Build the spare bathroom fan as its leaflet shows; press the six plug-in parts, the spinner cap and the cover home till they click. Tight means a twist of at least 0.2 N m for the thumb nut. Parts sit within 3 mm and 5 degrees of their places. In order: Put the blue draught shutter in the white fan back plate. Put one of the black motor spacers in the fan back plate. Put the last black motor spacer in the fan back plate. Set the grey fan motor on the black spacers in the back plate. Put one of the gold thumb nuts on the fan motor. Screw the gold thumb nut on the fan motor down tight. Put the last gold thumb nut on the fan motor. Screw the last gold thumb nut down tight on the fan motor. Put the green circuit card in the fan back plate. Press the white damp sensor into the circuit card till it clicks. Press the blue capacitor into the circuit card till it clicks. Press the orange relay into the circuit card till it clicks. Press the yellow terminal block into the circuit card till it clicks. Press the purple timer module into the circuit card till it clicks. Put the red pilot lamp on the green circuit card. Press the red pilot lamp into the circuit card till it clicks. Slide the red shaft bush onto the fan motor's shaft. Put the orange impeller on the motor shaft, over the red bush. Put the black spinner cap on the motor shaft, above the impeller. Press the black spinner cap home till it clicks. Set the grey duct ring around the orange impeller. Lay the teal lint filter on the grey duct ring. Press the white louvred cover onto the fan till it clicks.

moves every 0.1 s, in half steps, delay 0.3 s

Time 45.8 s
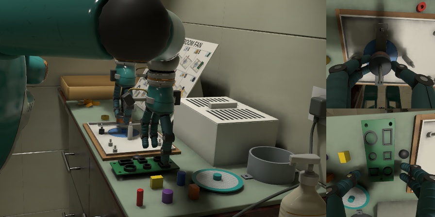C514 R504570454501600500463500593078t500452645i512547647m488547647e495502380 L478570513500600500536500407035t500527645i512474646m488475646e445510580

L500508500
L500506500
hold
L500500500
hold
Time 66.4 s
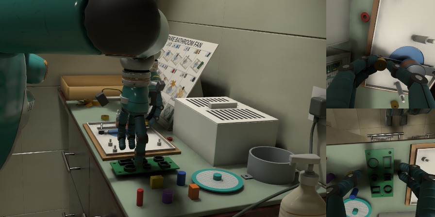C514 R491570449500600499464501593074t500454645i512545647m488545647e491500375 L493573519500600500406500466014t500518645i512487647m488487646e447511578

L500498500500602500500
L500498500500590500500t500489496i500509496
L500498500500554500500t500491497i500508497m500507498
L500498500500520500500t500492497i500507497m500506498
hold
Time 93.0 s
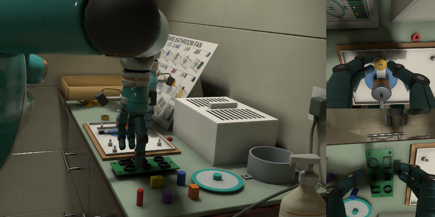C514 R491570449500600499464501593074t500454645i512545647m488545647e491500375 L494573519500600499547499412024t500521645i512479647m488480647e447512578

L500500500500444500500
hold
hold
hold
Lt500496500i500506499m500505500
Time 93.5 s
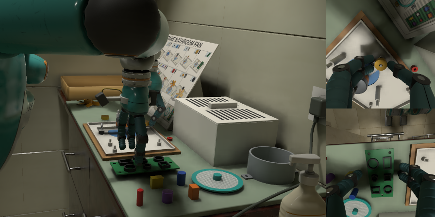C514 R491570449500600499464501593074t500454645i512545647m488545647e491500375 L494573519500600500594499466026t500522645i512479647m488479647e447514578

hold
Lt500496500i500506500m500505500
L500500500500506500500t500501500i500505500m500505500
L500500500500538500500i500505500m500505500
L500500500500574500500i500499500m500505500
L500500500500596500500t500495499i500503499m500503499
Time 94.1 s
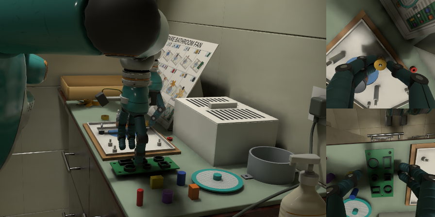C514 R491570449500600499464501593074t500454645i512545647m488545647e491500375 L494573519501600500593499464018t500519645i512484647m488484647e447513578

L502500501500604500500t500489497i500507497m500505497
L502500501500608500500t500485495i500511496m500508496
L501500503500608500500t500487495m500509496
L501498503498610499500i500511496m500510496
L502498501498610499500
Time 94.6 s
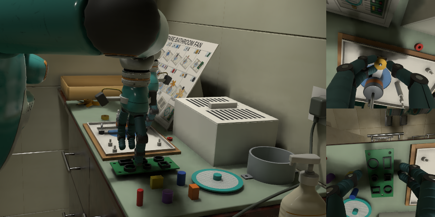C514 R491570449500600499464501593074t500454645i512545647m488545647e491500375 L494573518500600499536499407015t500518645i512485647m488487646e447513578

L502498501501610498500
L502498501501608498500
L502498501500608500500
L502498501500610500500
L503498499500610500500
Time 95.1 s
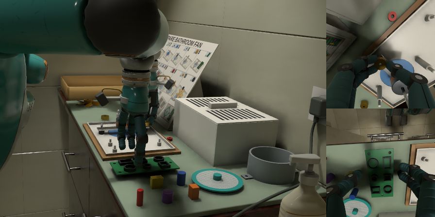C514 R491570449500600499464501593074t500454645i512545647m488545647e491500375 L493573519500600500441500420014t500518645i512486646m488487646e447512578

L501498498500610500500
L501498498498608499500
L501498498498608499500
L501498498500602500500
L499498497500590500500
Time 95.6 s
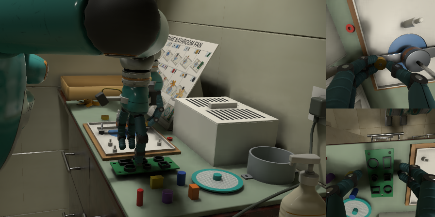C514 R491570449500600499464501593074t500454645i512545647m488545647e491500375 L494573519500600499400500507014t500518645i512486646m488488646e447511578

L499498497500556500500
hold
hold
hold
Lt500493498i500505499m500504499
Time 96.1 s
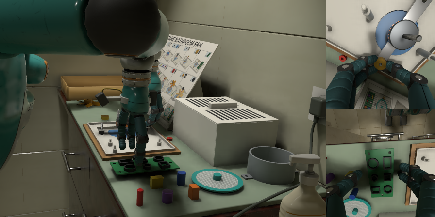C514 R491570449500600499464501593074t500454645i512545647m488545647e491500375 L494573519500600499424501565014t500518645i512486646m488488646e447510578

L498498499500494500500t500499500i500501500m500501500
L498498499500462500500t500502500i500499500m500499500e500492500
L498500499500426500500t500503500i500497500m500497500
L500500500500404500500t500504499i500496499m500497499
L500500500499396502500
L500500500499392502500
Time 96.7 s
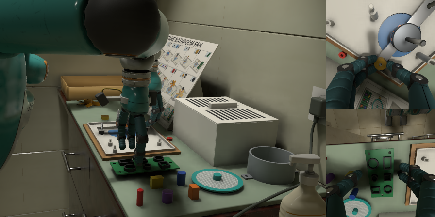C514 R491570449500600499464501593074t500454645i512545647m488545647e491499375 L494573519501600499409501542018t500520646i512485647m488485647e447509578

L499500502500392500500t500499500i500499500m500499500
L499500502500390500500t500498500
L500500500500392500500i500498500m500497500
L500502500502392501500
L500500500502390501500t500500501
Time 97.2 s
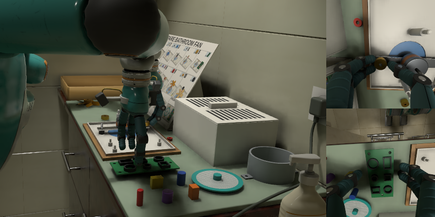C514 R491570449500600499464501593074t500454645i512545647m488545647e491500375 L494573519500600499415500447023t500522645i512482646m488483646e447511578

L500500500500390500500m500498501
L500500500500390500500
L500500500500390500500e500498500
L500500500500392500500
L500500500500392500500
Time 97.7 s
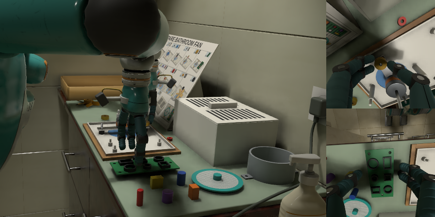C514 R491570449500600499464501593074t500454645i512545647m488545647e491500375 L494573519500600499499499400025t500522646i512480646m488479647e447512578

L500500500500392500500
L500500500500398500500
L500500500500410500500
L500500500500446500500
L500500500500480500500
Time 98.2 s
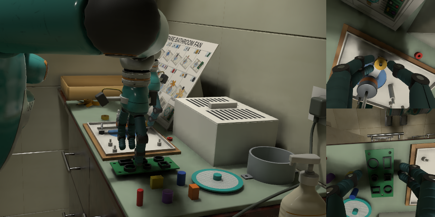C514 R491570449500600499464501593074t500454645i512545647m488545647e491499375 L494573519501600499587499451025t500522646i512480646m488479647e447513578

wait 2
Lt500495500i500503501m500505500
Lt500494500i500504501m500506500
Lt500497500m500506500
L500500500500506500500t500500499i500506499m500506499
L498500499500538500500i500506499m500506499
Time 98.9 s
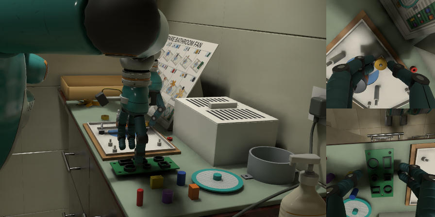C514 R491570449500600499464501593074t500454645i512545647m488545647e491499375 L494573519501600499594499465022t500520646i512481647m488481647e447513578

L500500500500574500500i500506499m500501499
L500498500500596500500t500493498i500503499m500502499
L502500501500604500500t500488497i500505498m500504498
L502500501500608500500t500485495i500507497m500508497
L500500500500608500500t500489496
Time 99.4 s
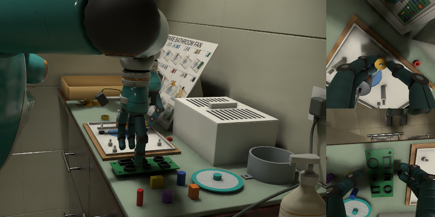C514 R491570449500600499464501593074t500454645i512545647m488545647e491500375 L494573519500600499568499427017t500520645i512486647m488486646e447513578

L499500502500610500500
L501500503500608500500t500489496i500508497
L502498501498608499500t500490496i500507497
L500498500498608499500t500489496i500508497
L500498500501610498500t500488496m500509497
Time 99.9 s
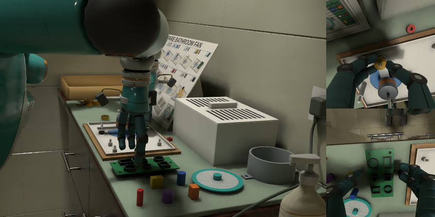C514 R491570449500600499464501593074t500454645i512545647m488545647e491499375 L494573519500600499476499403014t500518645i512486647m488487646e447512578

L502498501501610498500t500489496m500508497
L502500501500610500500t500491497i500506498m500506498
L500500500500610500500
L500498500500608500500t500489496i500507497m500507497
L501498498500608500500t500491497m500506498
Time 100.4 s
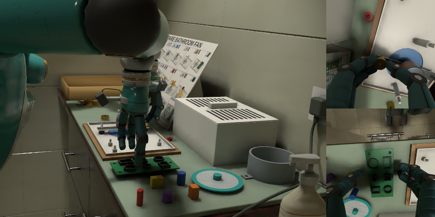C514 R491570449500600499464501593074t500454645i512545647m488545647e491499375 L494573519500600500409500459014t500518646i512486647m488487646e447511578

L501500498500602500500
L501498498498590499500t500490496
L500498500498556499500t500488495i500508497m500508497
Lt500487495i500509497
L500500500500496500500i500510496m500509497
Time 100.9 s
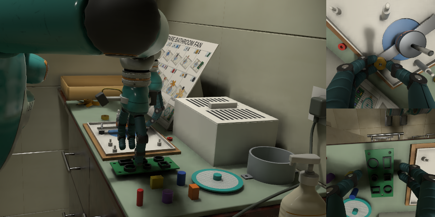C514 R491570449500600499464501593074t500454645i512545647m488545647e491499375 L494573519501600500414501551015t500518646i512486646m488487646e447510578

Lt500487495i500511496
hold
hold
hold
Lt500490496i500508497m500506497
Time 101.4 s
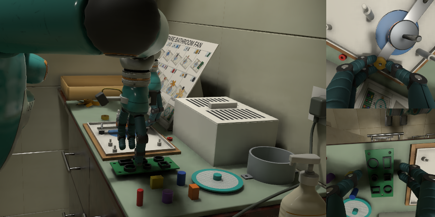C514 R491570449500600499464501593074t500454645i512545647m488545647e491499375 L494573519501600499422501562015t500518646i512485646m488487646e447510578

L501500498500494500500t500497499i500503499m500502499
L501500498500462500500t500501500i500499500m500499500
L500500500500426500500t500502500i500498500m500498500
L500500500500402500500t500503500i500496500m500497500
L500500500499394502500t500504500i500495500m500496500
L500500500499394502500t500504500i500495500m500494500
L500500500500406500500t500502500
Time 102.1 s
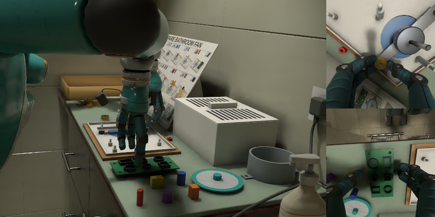C514 R491570449500600499464501593074t500454645i512545647m488545647e491499375 L494573519501600499404501529018t500520646i512484647m488485647e447511578

L500500500500444500500t500499500m500496500
L500500500500480500500
hold
hold
Lt500495500i500504500m500504500
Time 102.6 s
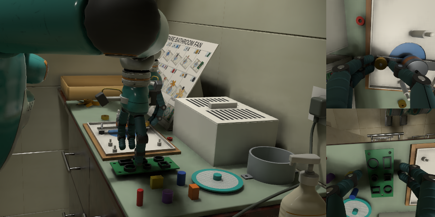C514 R491570449500600499464501593074t500454645i512545647m488545647e491499375 L494573519501600499410500457027t500523646i512478647m488479647e447512578

Lt500494500i500505500m500505500
L497500501t500494500i500505500
Lt500500499i500505500m500505500
Lt500501499i500505500m500505500
L502500501i500501500m500505500
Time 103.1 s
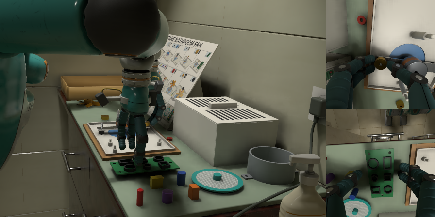C514 R491570449500600499464501593074t500454645i512545647m488545647e491499375 L493573519501600499410500457019t500519646i512482647m488483647e447512578

Li500499500m500505500
Lm500502500
Lt500489496i500510497m500507497
Lt500480492i500517494m500514494
Lt500486495i500513496m500510496
Lt500485494i500512495m500512495
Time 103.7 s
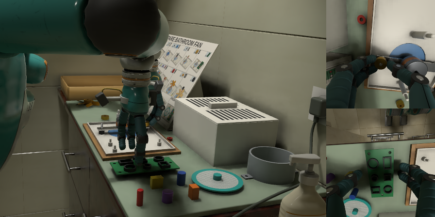C514 R491570449500600499464501593074t500454645i512545647m488545647e491499375 L494573519501600499410500457017t500519645i512484647m488487647e447512578

Lt500482492i500514494m500514493
Lt500481491i500516493m500515493
hold
Li500515494
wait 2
L500498500500502500500
hold
L500498500500502500500
L500498500500512500500
L500500500500524500500
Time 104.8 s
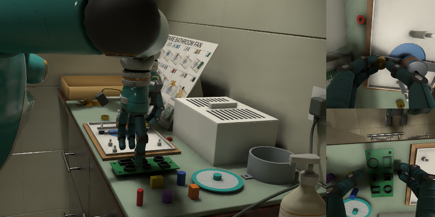C514 R491570449500600499464501593074t500454645i512545647m488545647e491499375 L494573519501600499409500458013t500517645i512486646m488489646e447512578

L500500500500530500500
L500498500500532500500t500479490i500517492m500516492
L500498500500532500500t500476488i500520491m500518491
L501498498500530500500t500474486i500522489m500520490
L501498498500524500500i500522490
